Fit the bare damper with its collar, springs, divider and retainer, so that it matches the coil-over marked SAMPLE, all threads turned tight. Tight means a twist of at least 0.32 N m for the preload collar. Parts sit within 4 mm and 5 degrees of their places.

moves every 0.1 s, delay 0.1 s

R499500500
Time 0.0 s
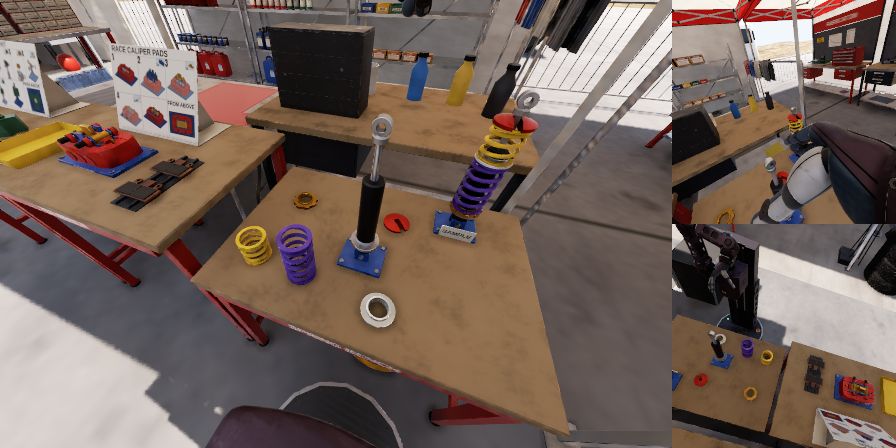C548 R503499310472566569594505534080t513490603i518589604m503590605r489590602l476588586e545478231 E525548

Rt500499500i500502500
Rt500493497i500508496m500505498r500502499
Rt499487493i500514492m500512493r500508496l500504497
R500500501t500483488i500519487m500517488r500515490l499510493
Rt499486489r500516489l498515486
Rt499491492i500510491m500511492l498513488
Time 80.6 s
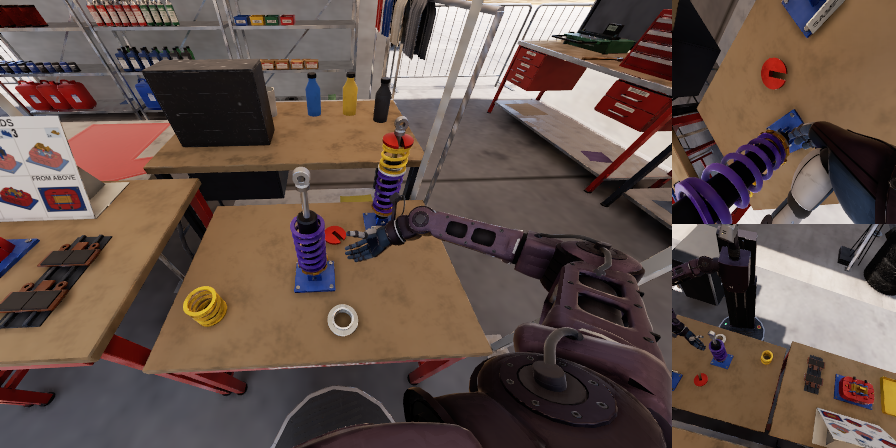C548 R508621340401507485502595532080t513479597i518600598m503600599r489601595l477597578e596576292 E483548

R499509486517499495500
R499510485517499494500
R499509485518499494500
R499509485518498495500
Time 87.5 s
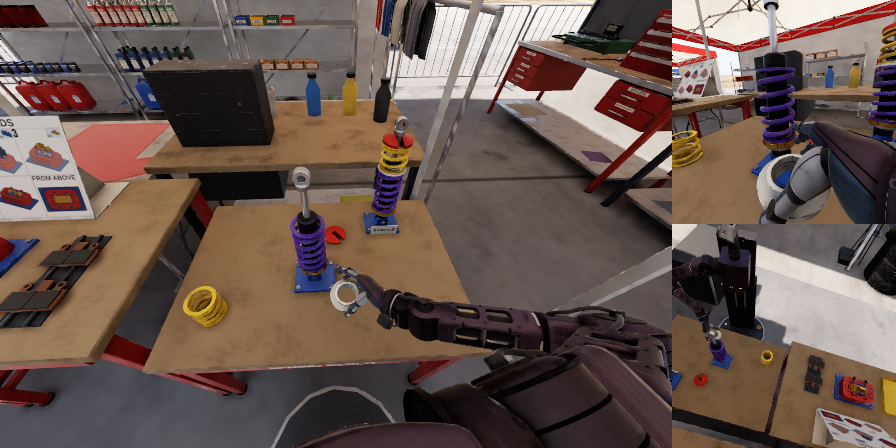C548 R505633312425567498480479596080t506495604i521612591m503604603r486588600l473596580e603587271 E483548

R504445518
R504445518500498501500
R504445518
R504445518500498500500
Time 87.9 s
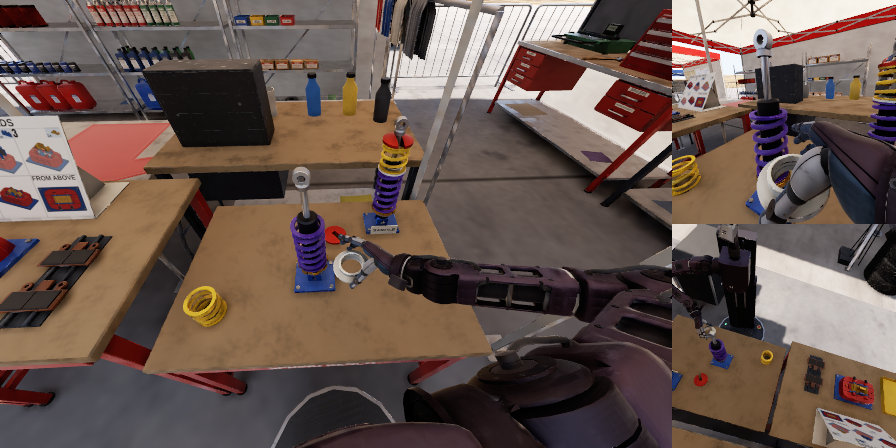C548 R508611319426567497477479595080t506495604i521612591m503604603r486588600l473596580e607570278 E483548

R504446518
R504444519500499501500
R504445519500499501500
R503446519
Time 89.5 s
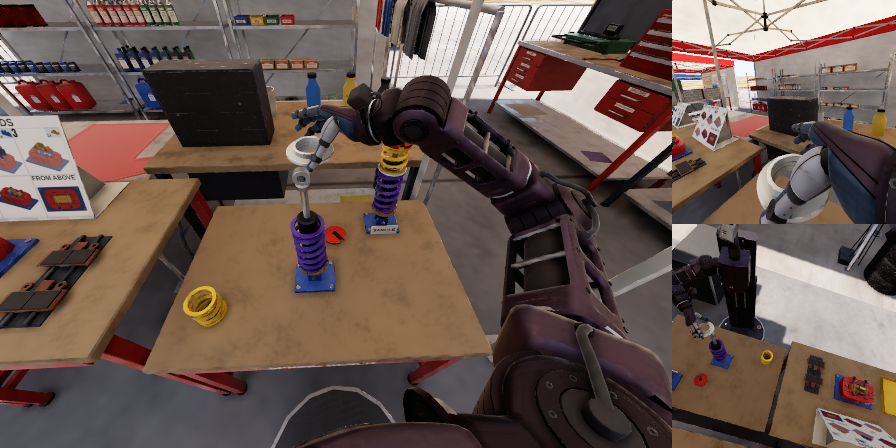C548 R485552341426566490469479593080t506495604i521612591m503604603r486588600l473596580e581563309 E483548

R495499496
hold
hold
hold
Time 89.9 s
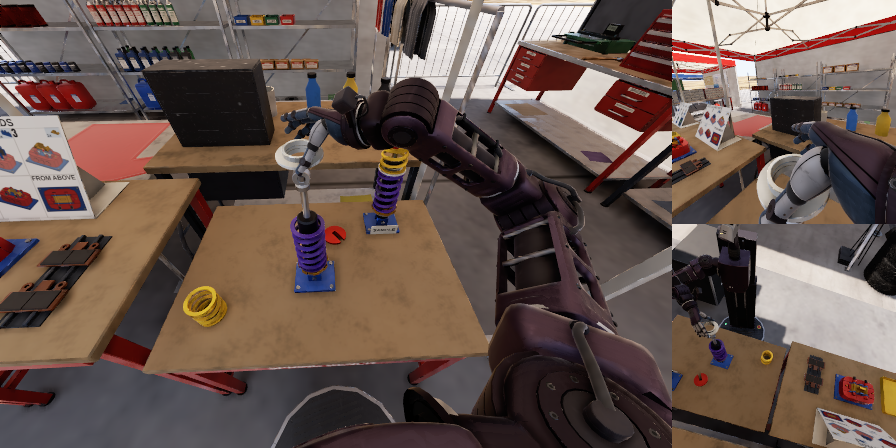C548 R481552339426566490468478592080t506495604i521612591m503604603r486588600l473596580e579564311 E483548

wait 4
R500500498
hold
R499499498
hold
hold
hold
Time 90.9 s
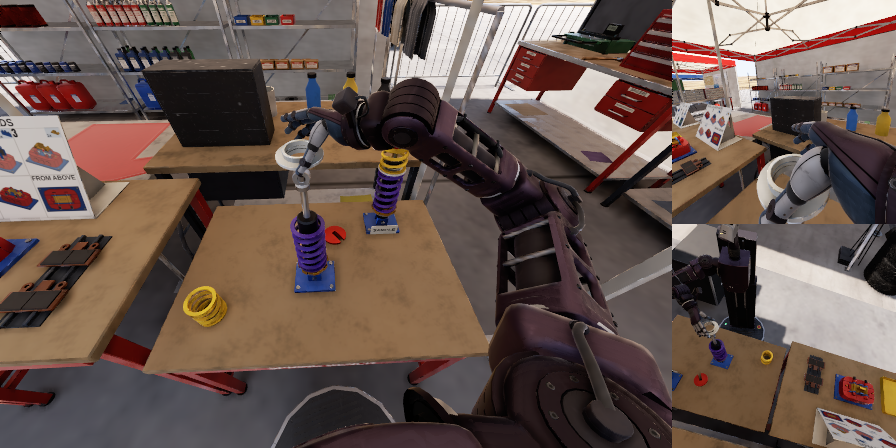C548 R482552338426566490468478592080t506495604i521612591m503604603r486588600l473596580e579564311 E483548

R498506501498502501500
R497514503496503501500
R497527502497503501500
R498539501
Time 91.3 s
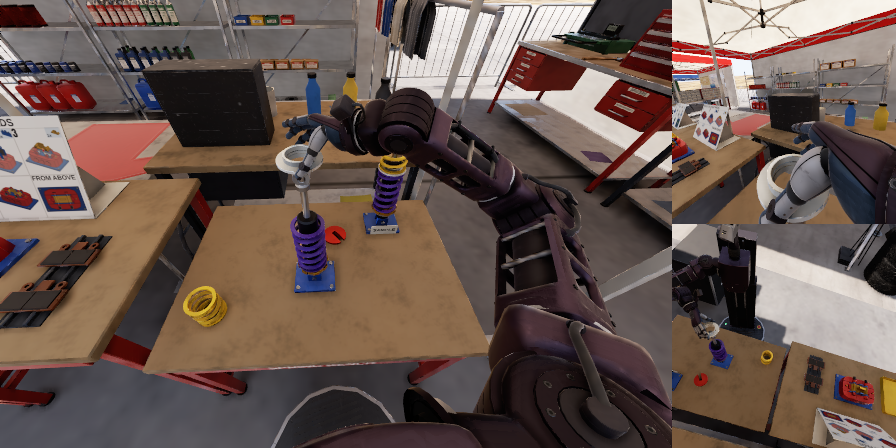C548 R481556339425565490471481594080t506495604i521612591m503604603r486588600l473596580e579565311 E483548

R499548500
R499551499500500500500e511523486
R499549499e508520487
R499544499
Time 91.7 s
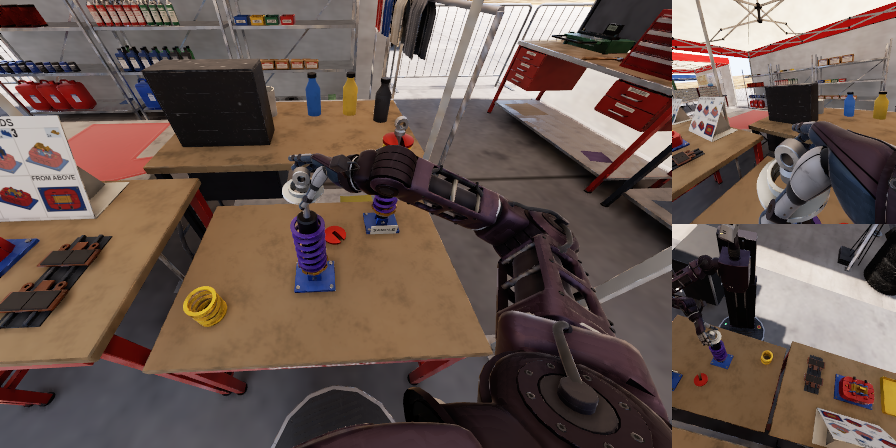C548 R481575340424564490472482594080t506495604i521612591m503604603r486588600l473596580e581574306 E483548

R499535499
R499524499
R499517499
R499513499
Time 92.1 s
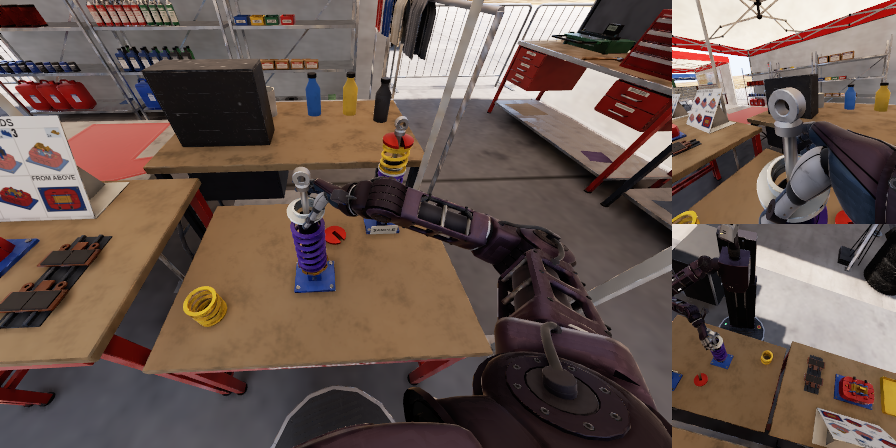C548 R481589340424564490472482594080t506495604i521612591m503604603r486588600l473596580e583581302 E483548

R499508499
hold
hold
hold
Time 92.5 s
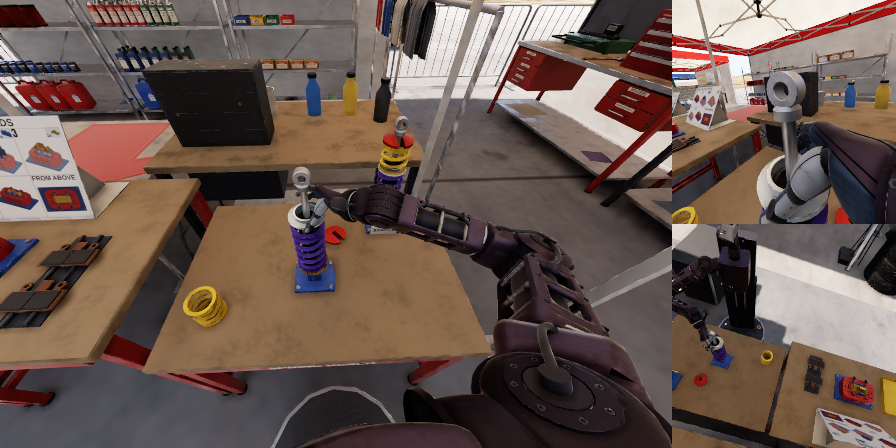C548 R481592340424564490472482594080t506495604i521612591m503604603r486588600l473596580e583583301 E483548

hold
R499500499
R499503499
R499505499
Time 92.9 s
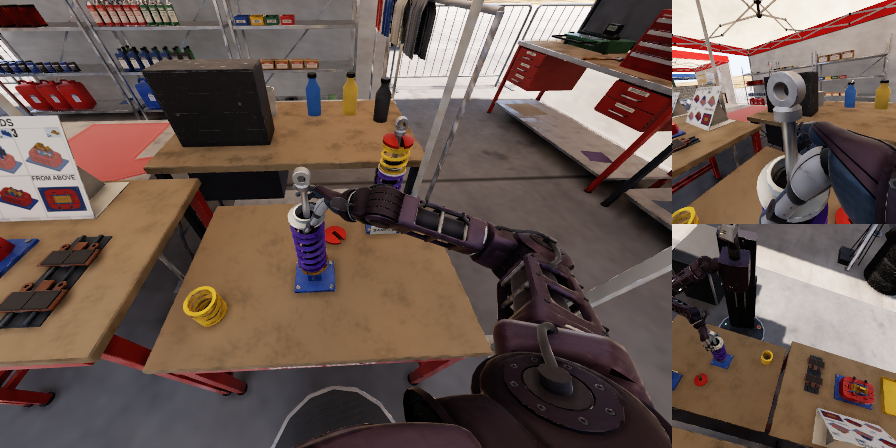C548 R481592340424564490472482594080t506495604i521612591m503604603r486588600l473596580e583583301 E483548

R499505499
R499505499
R500506499
R500506499
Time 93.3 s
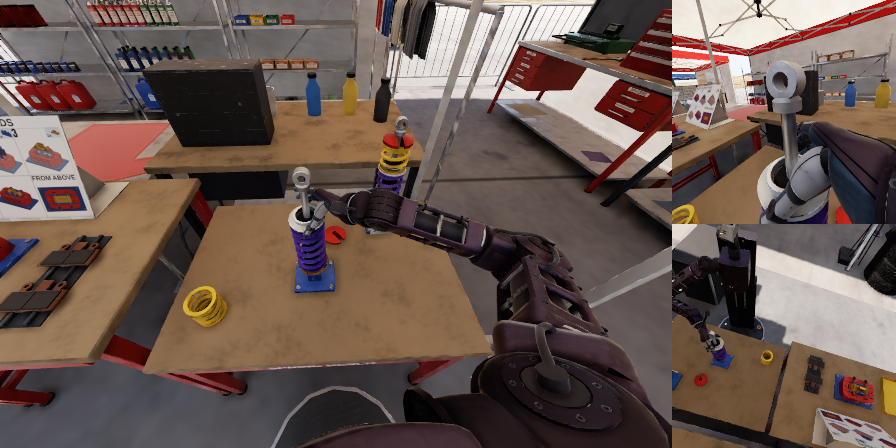C548 R480594340424564490472482594080t506495604i521612591m503604603r486588600l473596580e583584301 E483548

R499506499
R499506499
R499506499
R499505499
